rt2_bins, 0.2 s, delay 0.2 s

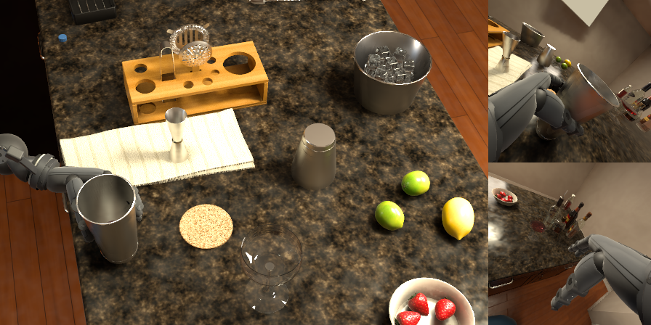R 425 80 368, 0 0 -100, 100 0 0, 96, tips 17 -13 122, 29 106 124, 6 107 125, -18 107 121. L 295 441 107, 83 -46 -32, -49 -87 -1, 74, tips 14 -4 126, 28 -94 125, 6 -94 125, -17 -94 121. Camera 818 -95 1170, -29 56 -78, 87 49 4

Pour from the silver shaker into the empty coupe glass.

0 128 128 128 128 128 128 0 128 128 128 128 128 128 128 128 128 128 128 128 148 150 136 150 138 131 100 129 129 128 128 128 128 128 129 128 128 128 128
